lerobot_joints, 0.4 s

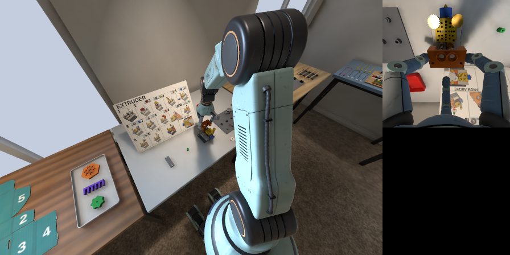R joints 25 19 110 8 39 -89, 406 -194 892, 5 -1 -100, 52 85 2, 67, tips 0 -44 147, 39 24 147, -30 17 145. Torso joints 221. Base. Head -36 51. Camera 36 165 1463, 51 -37 -78, -59 -81 0
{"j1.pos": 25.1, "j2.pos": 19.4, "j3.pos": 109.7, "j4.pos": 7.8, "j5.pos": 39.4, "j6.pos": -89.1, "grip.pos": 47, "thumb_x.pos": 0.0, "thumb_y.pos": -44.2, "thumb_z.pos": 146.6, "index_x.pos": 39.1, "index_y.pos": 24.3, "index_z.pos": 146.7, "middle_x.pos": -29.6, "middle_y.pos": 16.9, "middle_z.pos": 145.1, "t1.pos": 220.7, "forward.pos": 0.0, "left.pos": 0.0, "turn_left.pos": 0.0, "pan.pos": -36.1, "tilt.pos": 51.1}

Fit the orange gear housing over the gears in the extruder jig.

{"j1.pos": 25.0, "j2.pos": 20.5, "j3.pos": 110.2, "j4.pos": 8.0, "j5.pos": 37.8, "j6.pos": -89.3, "grip.pos": 38, "thumb_x.pos": 0.0, "thumb_y.pos": -39.2, "thumb_z.pos": 145.6, "index_x.pos": 34.0, "index_y.pos": 16.3, "index_z.pos": 145.7, "middle_x.pos": -33.7, "middle_y.pos": 18.9, "middle_z.pos": 145.9, "t1.pos": 220.7, "forward.pos": 0.0, "left.pos": -0.2, "turn_left.pos": 0.0, "pan.pos": -36.0, "tilt.pos": 51.1}
